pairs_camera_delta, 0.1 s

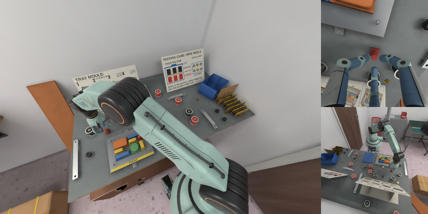R -366 133 695, 0 62 79, -99 9 -6, 29, tips 0 -23 147, 19 11 146, -19 11 147. Base. Head -25 52. Camera 1521, 0 -62 -79

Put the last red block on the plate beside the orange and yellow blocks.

position x=+1 y=+11 z=+12 rotation rx=+0.0 ry=-0.3 rz=-0.4 grip=+1 thumb thumb_x=+0 thumb_y=+0 thumb_z=+0 index index_x=+0 index_y=+0 index_z=+0 middle middle_x=-1 middle_y=+0 middle_z=+0 | base forward=+0 left=+0 turn_left=+0.0 | head pan=+0.0 tilt=-0.1
